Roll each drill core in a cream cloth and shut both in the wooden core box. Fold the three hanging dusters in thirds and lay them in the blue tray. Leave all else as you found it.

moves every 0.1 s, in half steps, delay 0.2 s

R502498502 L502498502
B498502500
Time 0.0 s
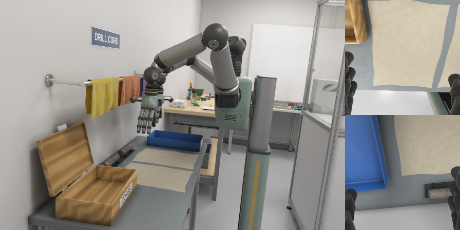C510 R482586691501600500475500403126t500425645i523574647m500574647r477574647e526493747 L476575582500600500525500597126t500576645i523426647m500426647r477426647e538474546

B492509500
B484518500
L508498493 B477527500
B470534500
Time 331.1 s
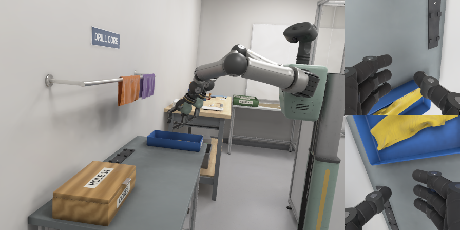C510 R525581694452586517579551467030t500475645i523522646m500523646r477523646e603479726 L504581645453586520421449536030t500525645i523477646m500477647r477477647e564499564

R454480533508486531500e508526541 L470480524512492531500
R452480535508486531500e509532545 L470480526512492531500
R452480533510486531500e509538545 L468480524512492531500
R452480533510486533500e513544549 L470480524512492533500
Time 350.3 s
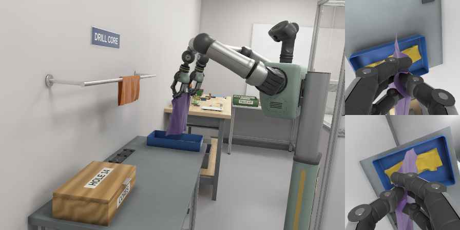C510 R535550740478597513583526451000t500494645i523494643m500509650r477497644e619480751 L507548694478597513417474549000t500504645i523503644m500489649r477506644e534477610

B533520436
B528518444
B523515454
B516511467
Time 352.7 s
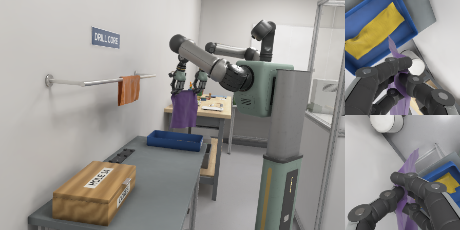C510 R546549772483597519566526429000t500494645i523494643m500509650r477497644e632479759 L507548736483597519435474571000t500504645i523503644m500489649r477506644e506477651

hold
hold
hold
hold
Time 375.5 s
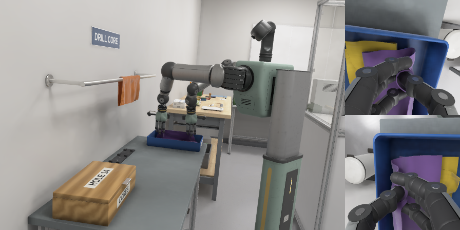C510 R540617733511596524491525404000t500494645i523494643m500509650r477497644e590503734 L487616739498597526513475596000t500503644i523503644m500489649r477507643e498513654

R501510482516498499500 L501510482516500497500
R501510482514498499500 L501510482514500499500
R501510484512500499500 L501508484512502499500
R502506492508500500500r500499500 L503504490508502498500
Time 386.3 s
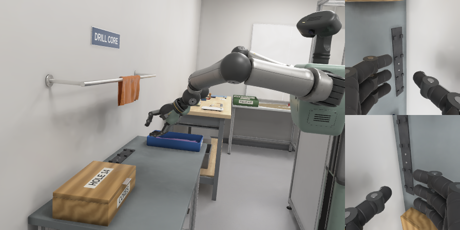C510 R493575627427567516564575483030t500476645i523523647m500523647r477523647e591487663 L478574576428565524439424522030t500524645i523477647m500477646r477477646e548503490

R469490518508492533500e510548533 L483490511510498533500
R479494511506494534500e506550526 L490492505510500533500
R488496503504496534500e501546516 L494498502510500533500
R494496502504498534500e496542506 L494498502510500533500
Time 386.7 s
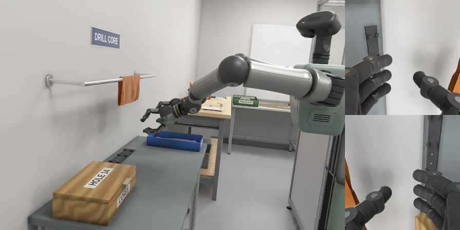C510 R484572633413547513546588493030t500476645i523523647m500523647r477523647e594496672 L472572580414544525458410513030t500524645i523477647m500477646r477477646e547505492

R492498502504500534500e487536491 L492496502510500531500
R492500502504500532500e479534479 L492496502510502531500e495498548
R492498500504498532500e474534470 L492498502510502531500e495508554
R492498500504498532500e470538462 L492498502508500529500e494518558
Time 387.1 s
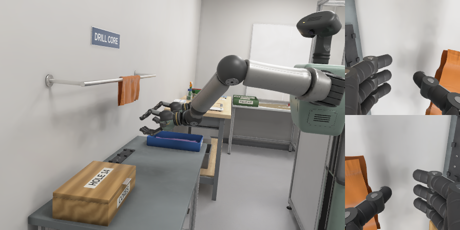C510 R481571634404523514523597496030t500476645i523523647m500523647r477523647e594504674 L469571581406521527480402506030t500524645i523477647m500477646r477477646e547504497

R492498500504498530500e470542462 L494496504508502527500e494552538
R492498500504498528500e474548460 L496496504508502525500e495584516
R492496498504498530500e476564460 L494498498510500527500e499602518
R490496495502498530500e482578463 L492496500510500529500e506598526
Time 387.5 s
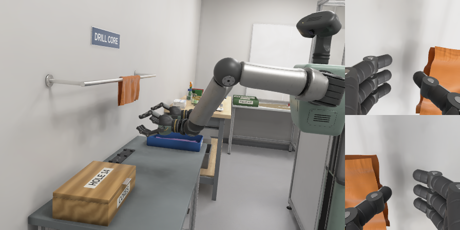C510 R479571635401501514501600500030t500476645i523523647m500523647r477523647e589511668 L467570582404500529500400501030t500524645i523477647m500477646r477477646e546508506

R492498498502498530500e488584463 L492498502508500529500e512592533
R492498500504498530500e492586461 L494496504508500529500e516588537
R492498500504498528500e496588460 L496498502508500529500
R492496500504498528500e505592458 L494496502508502529500e526586536
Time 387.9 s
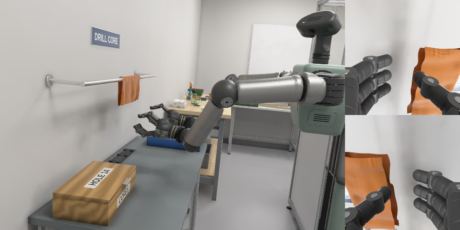C510 R476570635403480513480598502030t500476645i523523647m500523647r477523647e585526660 L465570582406480528520402495030t500524645i523477647m500477646r477477646e546527511

R494496500504500528500e511594453 L494496502508502527500
R498498500503500520500 L498498498507500518500e527568522
hold
hold
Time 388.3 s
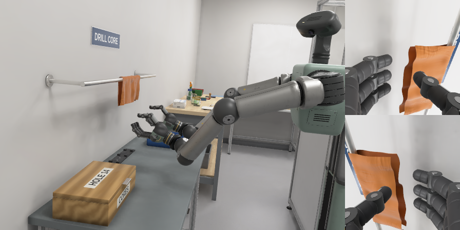C510 R474569636409460511460591505030t500476645i523523647m500523647r477523647e586544652 L463569582412460527539408489030t500524645i523477647m500477646r477477646e551543518

hold
hold
hold
hold
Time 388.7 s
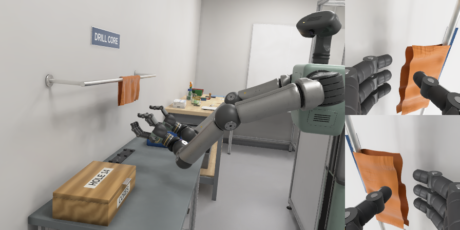C510 R474569635411456511457590505030t500476645i523523647m500523647r477523647e586547650 L463569582414456526542410487030t500524645i523477647m500477646r477477646e553547519

R502498496 L502498496
hold
hold
hold
R496486502e502506500 L498486502
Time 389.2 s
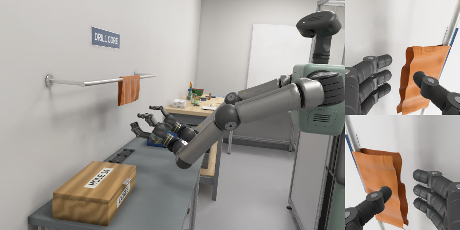C510 R474569635411456511457590505030t500476645i523523647m500523647r477523647e586547650 L463569582414456526542410487030t500524645i523477647m500477646r477477646e553547519

R490476505500500502500e504506502 L492476503500498502500e500500500
R488472507e504506504 L490472505e500504498
R486472505e504504504 L490474507e500506494
R484468505e500502504 L488468507e500504496
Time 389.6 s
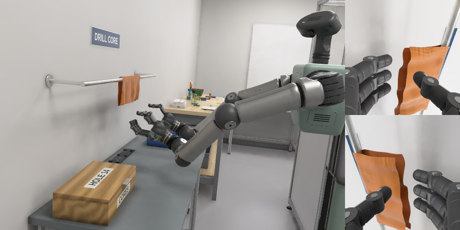C510 R472566636411456511456590505030t500476645i523523647m500523647r477523647e586547650 L461566583414456525543410488030t500524645i523477647m500477646r477477646e552547519

R484468505e502504500 L486470507500498502500e502506500
R484468505502498502500e500506498 L488470507e504506504
R484470505e500504494 L487470509e502506502
R486472505e496500494 L490472507502498502500e504504506
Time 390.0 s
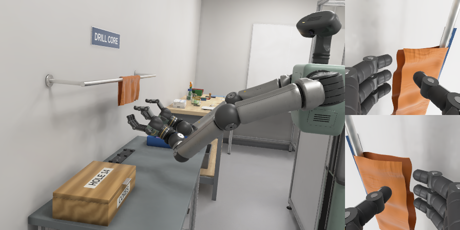C510 R467560637411455511456590505030t500476645i523523647m500523647r477523647e587547652 L457560585414455524543411488030t500524645i523477647m500477646r477477646e552547518

R490474503 L492476503e503502508
R496482504 L496484502e504504504
R500492500 L500490500e504504502
Le502502504
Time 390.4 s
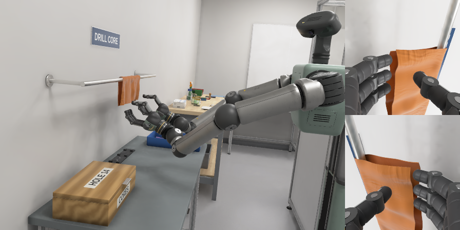C510 R464555639411455510455589505030t500476645i523523647m500523647r477523647e587546652 L455555586414454523544411488030t500524645i523477647m500477646r477477646e552547518

hold
hold
hold
hold
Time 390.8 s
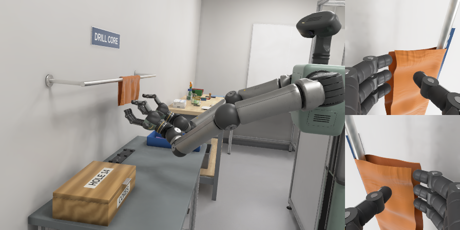C510 R464555638411455510455589505030t500476645i523523647m500523647r477523647e586546653 L454555586414454523544411488030t500524645i523477647m500477646r477477646e552547518

hold
R506496498
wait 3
R500496504500508502500 L498490498
R498494508500512502500 L492482498498502498500
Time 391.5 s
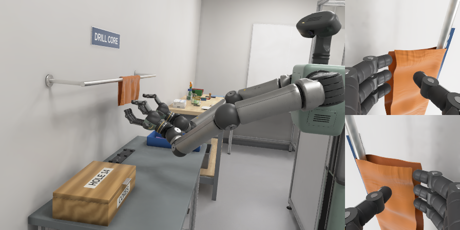C510 R464555638411455510455589505030t500476645i523523647m500523647r477523647e587545653 L454555586414454523544411488030t500524645i523477647m500477646r477477646e552547518

R498494506500508500500 L488478497
R498492506 L488480497500500500500
R496494508 L488488499
R492496505 L486494503
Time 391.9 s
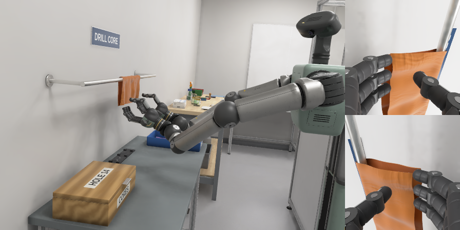C510 R463554640412454515455589508030t500476645i523523647m500523647r477523647e586546651 L452552586414455524543411488030t500524645i523477647m500477646r477477646e551544516

R490498503 L486498503
R492496502 L486496503
R494496500 L490498503
R498498500 L494498502
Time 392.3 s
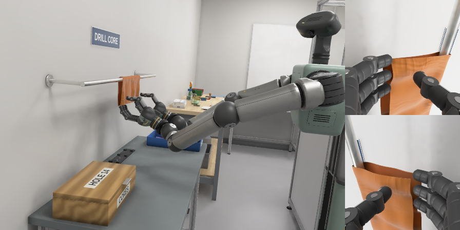C510 R460554641412454515455589508030t500476645i523523647m500523647r477523647e586547649 L448551587414455524544411488030t500524645i523477647m500477646r477477646e552545519

R502498500 L498498500
hold
R504496498
hold
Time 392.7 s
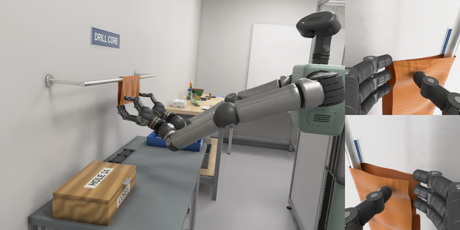C510 R459554642412454515455589508030t500476645i523523647m500523647r477523647e585548647 L446551587414455524544411488030t500524645i523477647m500477646r477477646e552546521

Rt500502500i500498500m500498500r500498500 L502494498t500498500i500502500m500501500r500501500
R504492498t500505500i500495500m500495500r500495500 L502490498t500495500i500505500m500504500r500504500
R502486498t500505500m500495500r500495500 L502488498i500505500
R502484498t500505500i500495500m500495500r500495500 L502486498t500495500i500505500m500504501r500504501
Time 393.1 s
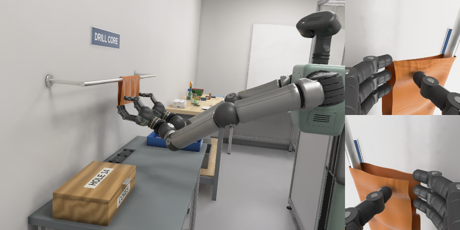C510 R459554642412454515455589508028t500476645i523522647m500522647r477522647e585548647 L446551587414455524544411488029t500524645i523478647m500477646r477477646e552546521

R504484498t500505500i500495500m500495500r500495500 L502484498t500495500i500505500m500504500r500504500
R504484500t500505500i500495500m500495500r500495500 L504486498t500495500i500505500m500505500r500505500
R504488500t500505500i500495500m500495500r500495500 L504488498t500495500i500505500m500505500r500505500
R504492498t500505500i500495500m500495500r500495500 Lt500495500i500506500m500505500r500505500
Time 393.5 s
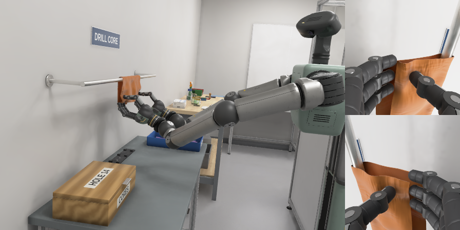C510 R459551641412454515455589508016t500482645i523516647m500516647r477516647e585546648 L446548587414455524543411488018t500518645i523484647m500482647r477482647e552544520

Rt500505500i500495500m500495500r500495500 Lt500495500i500506500m500505500r500505500
Rt500505500i500495500m500495500r500494500 Lt500495500i500506500m500505500r500505500
Rt500505500i500495500m500494500r500494500 Lt500495500i500506500m500505500r500505500
Rt500505500i500495500m500494500r500494500 L504496500t500495500i500506500m500505500r500505500
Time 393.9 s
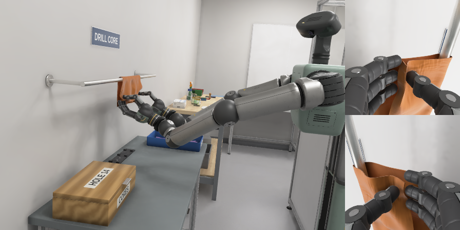C510 R458550641412454515455589508005t500487645i523511647m500511647r477510647e585545649 L446547587414455524544411488007t500513645i523490647m500488647r477488647e551543519

Rt500505500i500495500m500494500r500494500 Lt500495500i500506500m500506500r500505500
Rt500506500i500495500m500493500r500494500 Lt500494500i500506500m500506500r500505500
Ri500495500m500493499 Lt500494500m500507499r500506500
Rt500504498i500499499m500495498r500498499 Lt500498499r500506499
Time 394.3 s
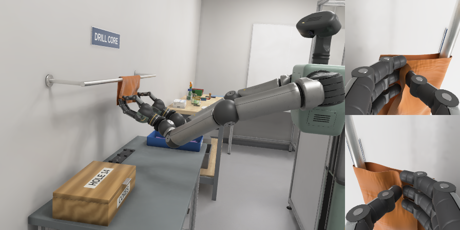C510 R458550641412454515455589508000t500491646i523505647m500507648r477503647e585545649 L446547587414455524544411488001t500509646i523497647m500491648r477493647e551543520

Rt500509496i500496498m500491496r500496498 Lt500494497i500503498m500507497r500502499
Rt500514493i500495497m500489495r500494497 Lt500489495i500504498m500510496r500503498
Rt500517492i500494498m500487495r500493497 Lt500484493i500506497m500512495r500505498
Lt500484492i500505497m500513494r500505497
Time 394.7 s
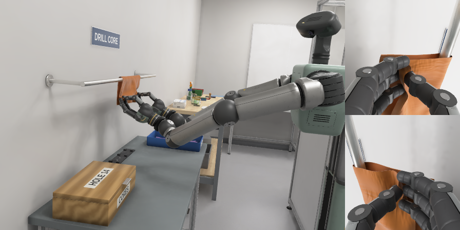C510 R458550641412454515455589508000t500492646i523501646m500507649r477499646e585545649 L446547587414455524544411488000t500508646i523501646m500491649r477498646e551543520

Rr500498499 Lr500504498
Rm500486494 Li500502499m500515494
hold
Rt500513493
